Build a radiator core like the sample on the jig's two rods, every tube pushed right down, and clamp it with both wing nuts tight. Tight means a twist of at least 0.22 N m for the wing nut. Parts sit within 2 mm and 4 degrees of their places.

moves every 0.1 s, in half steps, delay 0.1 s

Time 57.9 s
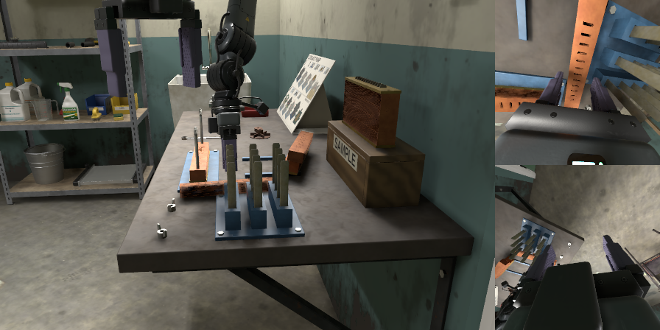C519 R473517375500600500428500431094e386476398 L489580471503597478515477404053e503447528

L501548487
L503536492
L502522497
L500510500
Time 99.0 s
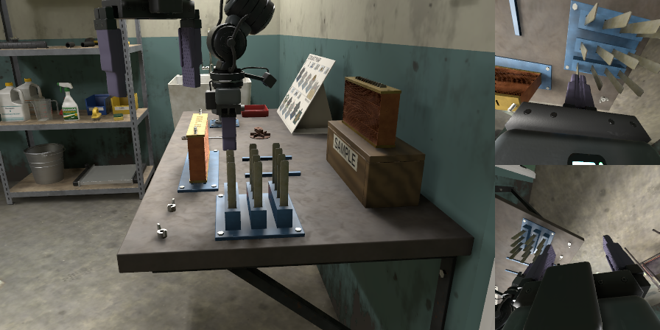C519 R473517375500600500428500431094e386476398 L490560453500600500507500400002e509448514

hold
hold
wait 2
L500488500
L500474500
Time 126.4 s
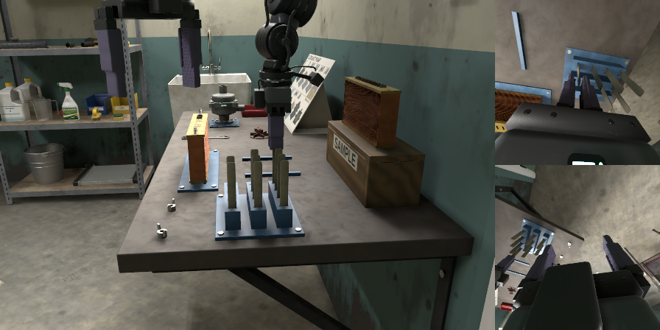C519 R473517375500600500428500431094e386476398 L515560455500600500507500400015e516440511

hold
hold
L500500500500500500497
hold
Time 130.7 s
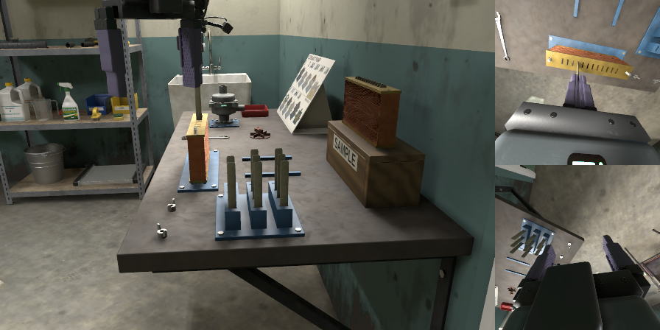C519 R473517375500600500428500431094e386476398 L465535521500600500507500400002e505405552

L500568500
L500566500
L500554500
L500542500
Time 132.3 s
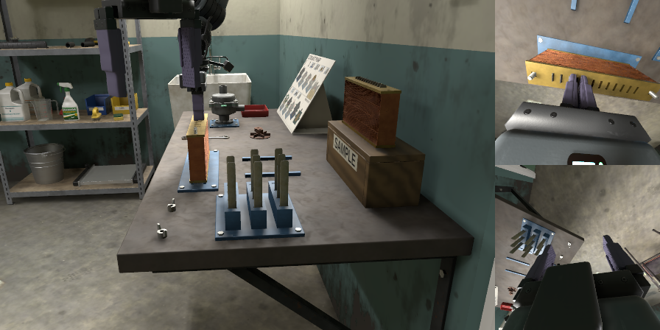C519 R473517375500600500428500431094e386476398 L465559521500600499507499400008e505426545

L500488500500500500506
L503476495500500500510
L514470474
L526468448
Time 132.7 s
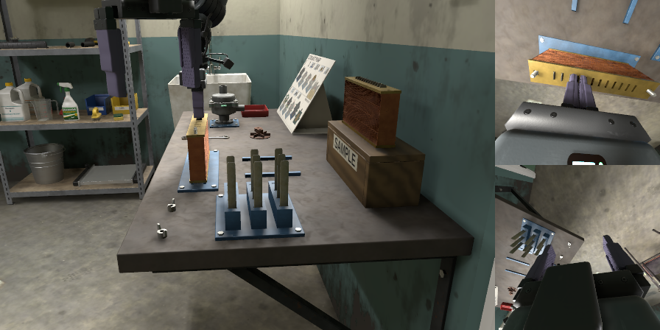C519 R473517375500600500428500431094e386476398 L465556521500600500507500400005e505424546

L537470424
L543476414
L544482407
L544486405e523518460
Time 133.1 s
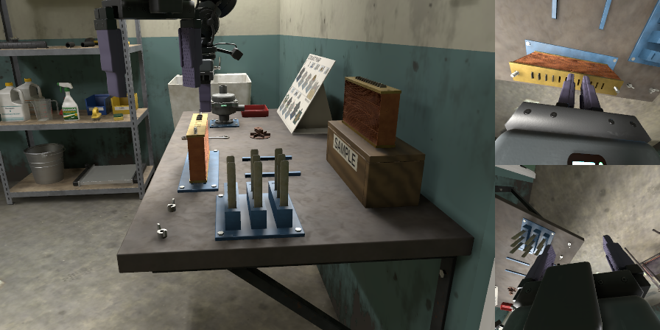C519 R473517375500600500428500431094e386476398 L473549506500600499507499400015e508420544

L547490404
L548496405
L546500406
L547500404
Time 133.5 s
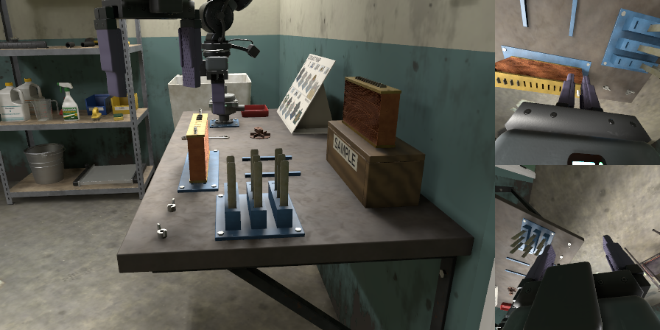C519 R473517375500600500428500431094e386476398 L483547485500600499507499400015e513425535

L547500404
L546500406
L546500406e514526421
L543502409
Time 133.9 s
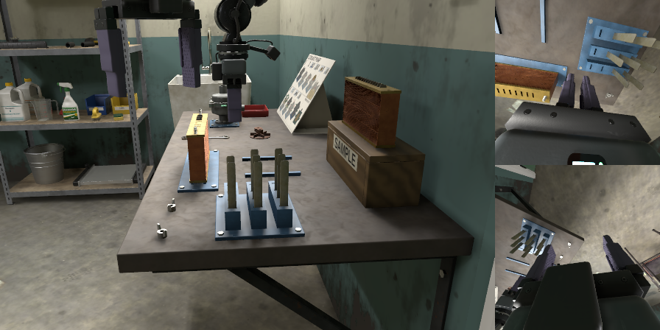C519 R473517375500600500428500431094e386476398 L493547466500600499507500400015e516433521

L538514425
L527528446
L515542469
L508548484501500498500
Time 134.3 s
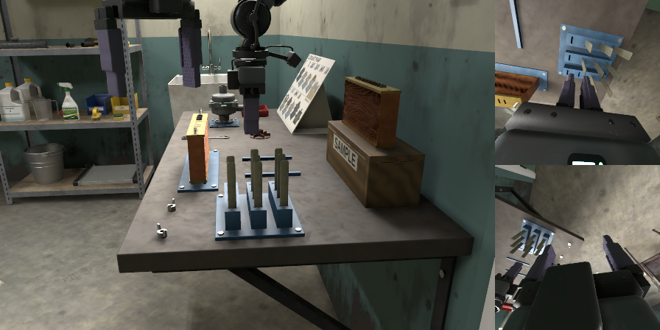C519 R473517375500600500428500431094e386476398 L502550446499600500507500400015e518438506

L500542496
L500530500
L502516501
hold
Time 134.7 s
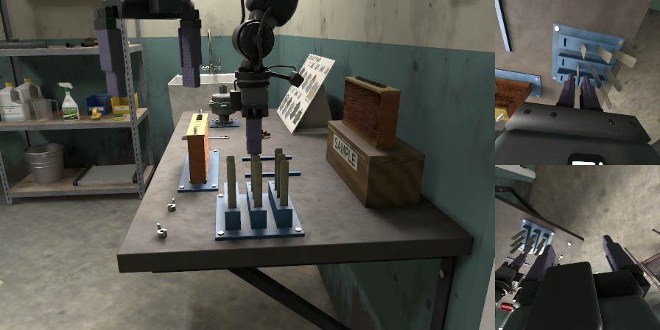C519 R473517375500600500428500431094e386476398 L503559444500600500507500400015e515443502

hold
L499498502500500500496
hold
L500500500
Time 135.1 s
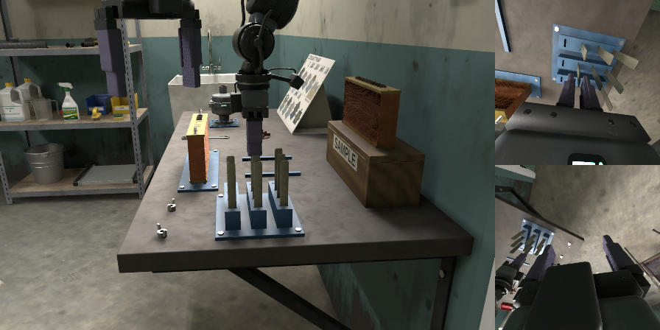C519 R473517375500600500428500431094e386476398 L503560444500600500507500400015e515443502

hold
L500500500500500500497
hold
L500500500500500500497
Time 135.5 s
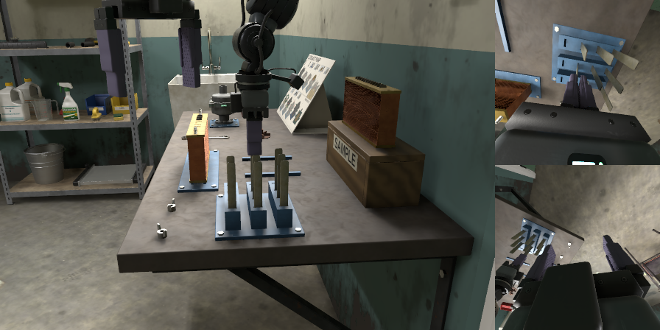C519 R473517375500600500428500431094e386476398 L503560444500600500507500400006e515443502

hold
hold
hold
L500490500
L500474500
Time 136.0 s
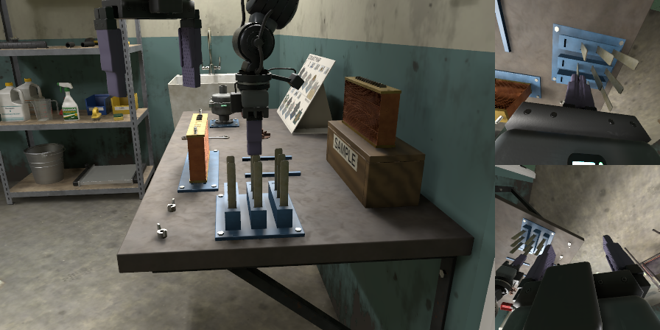C519 R473517375500600500428500431094e386476398 L503560444500600500507500400002e515443502

L500452500
L498436503
L489432524
L475436551
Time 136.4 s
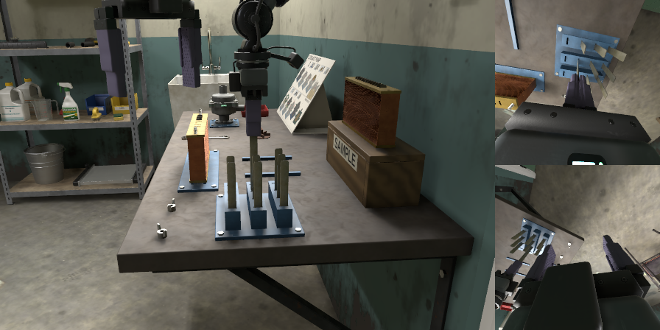C519 R473517375500600500428500431094e386476398 L503548445500600500507500400002e517439505

L465448570
L460458579
L456460584e496454571
L456460584
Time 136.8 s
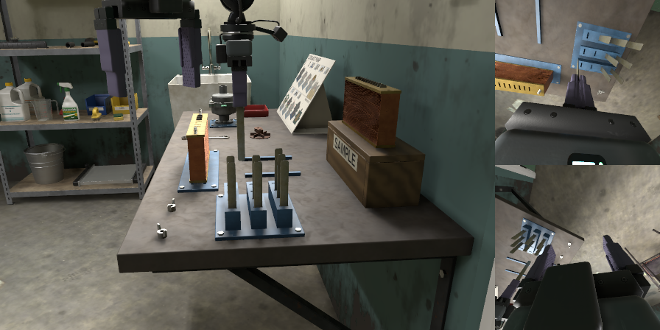C519 R473517375500600500428500431094e386476398 L495536461500600500507500400002e518430519

L458460582
L456462584
L456466584
L455472585
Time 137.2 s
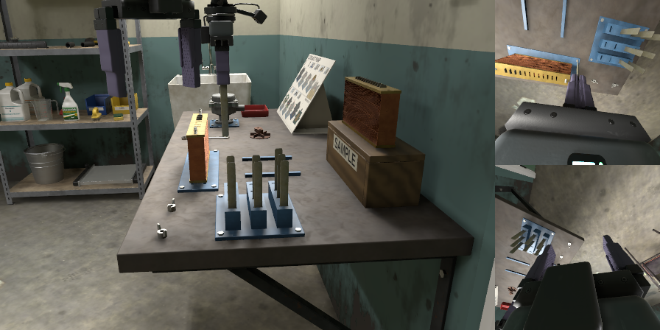C519 R473517375500600500428500431094e386476398 L485528480500600500507500400002e515419535

L454478587
L455486590
L454492592
L455496590
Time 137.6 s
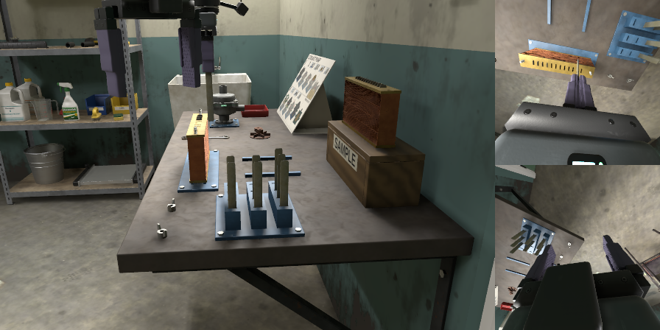C519 R473517375500600500428500431094e386476398 L475523499500600501507501400002e508405549

L460498579
L467502564
L480508542
L491512522
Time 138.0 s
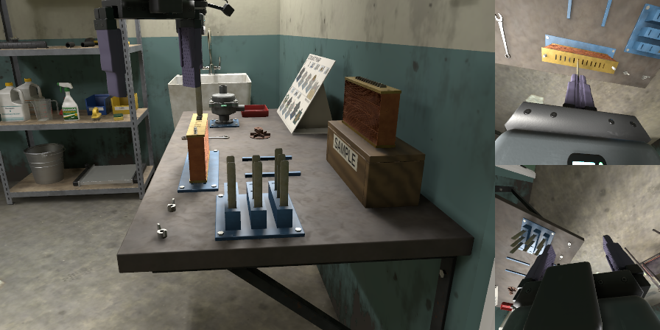C519 R473517375500600500428500431094e386476398 L466523516500600501507501400002e503396554

L496510507
hold
hold
hold
L500508500
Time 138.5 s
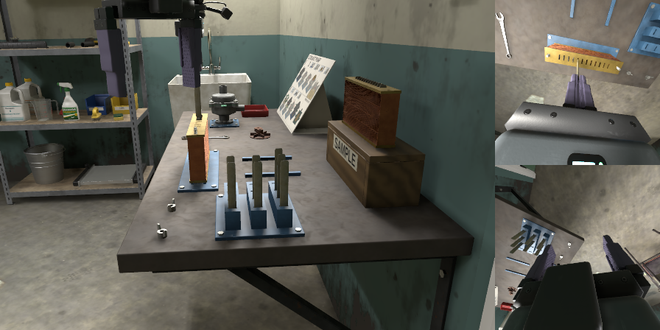C519 R473517375500600500428500431094e386476398 L465525517500600500507500400002e503396554

L498516499
L498522499
L500524500
L500538500
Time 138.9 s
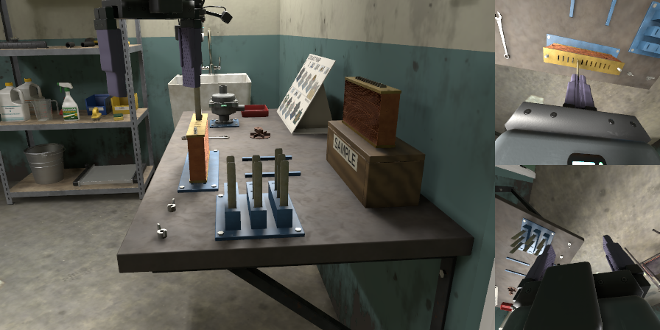C519 R473517375500600500428500431094e386476398 L465527517500600500507500400002e504400553

L500552500
L498562499
L500566500
L500568500e509562470
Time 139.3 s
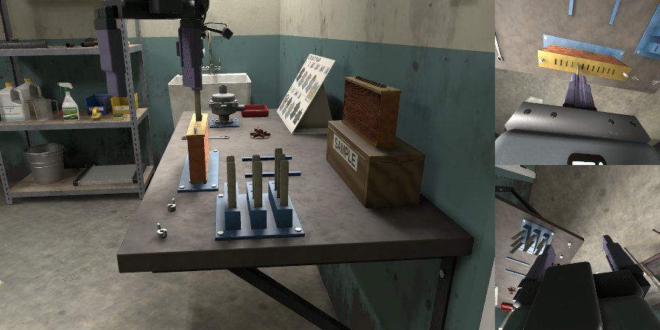C519 R473517375500600500428500431094e386476398 L465537517500600500507500400002e506410550

L500566500e507558471
L501554498
L499542502
L500530500
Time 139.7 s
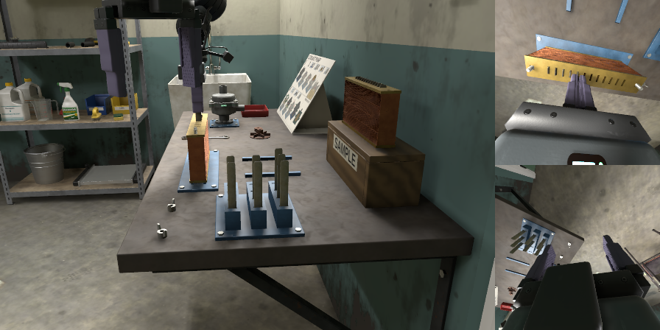C519 R473517375500600500428500431094e386476398 L465553517500600500507500400002e507423545

L500522500500500500505
hold
L500502500
hold
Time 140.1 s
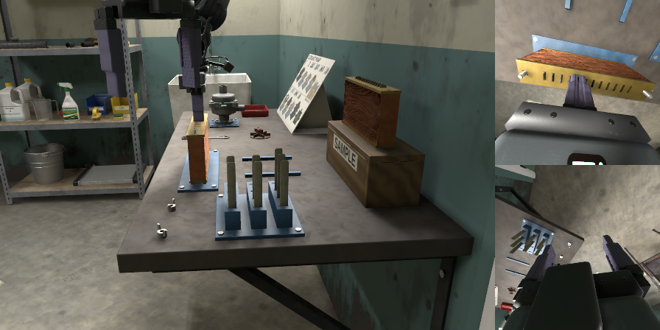C519 R473517375500600500428500431094e386476398 L465559517500600500507500400002e506427543

hold
hold
hold
L500488500500500500507
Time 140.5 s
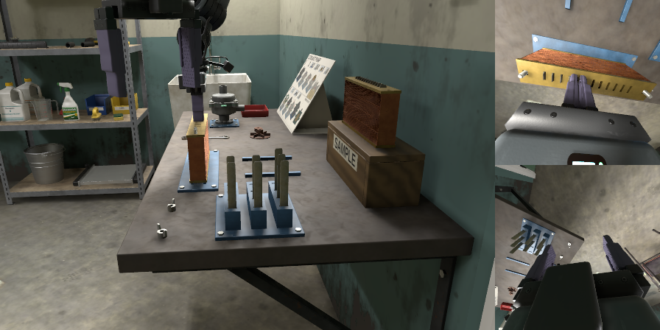C519 R473517375500600500428500431094e386476398 L465558517500600500507500400005e506427543

L500476496500500500510
L509468475
L519468444
L527472416
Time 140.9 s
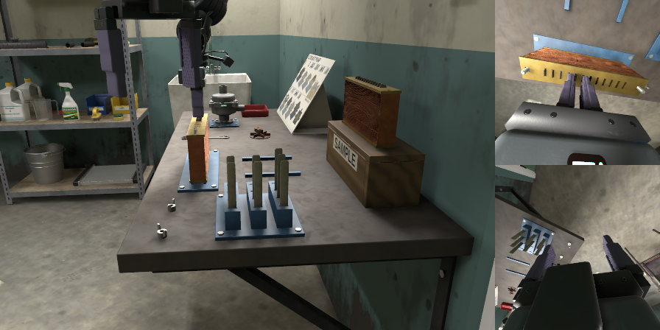C519 R473517375500600500428500431094e386476398 L466555516500600501507501400015e507424544

L529476405
L530480401
L530486396
L532492397e523534437
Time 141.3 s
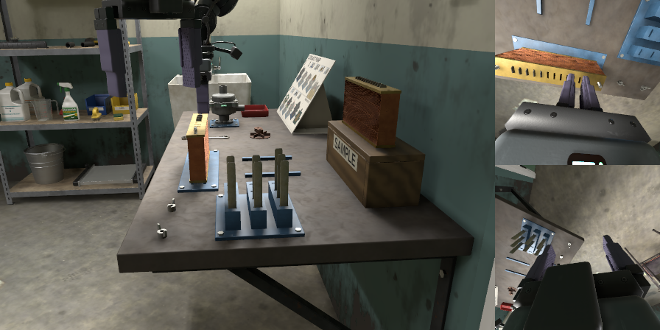C519 R473517375500600500428500431094e386476398 L472549497500600500507500400015e510425539

L532496397
L532498397
L529500398
L532500397
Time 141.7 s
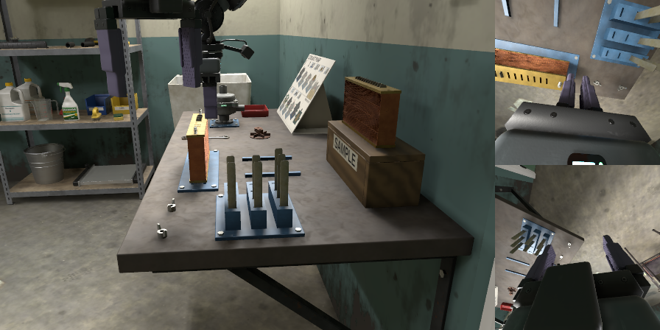C519 R473517375500600500428500431094e386476398 L480547471500600500507500400015e515433524

L532500397
L532500397e507522414
L529504402e504518415
L525514416
